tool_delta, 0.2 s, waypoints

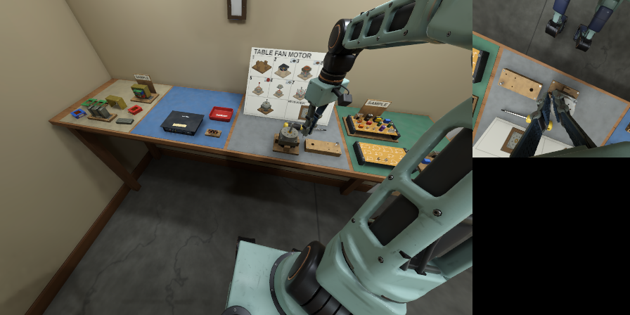R 263 395 452, 0 100 -1, -89 0 -45, 8. Base. Camera 522, 0 78 63, 100 0 0

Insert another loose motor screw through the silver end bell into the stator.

R491514508500500490492 B500500500
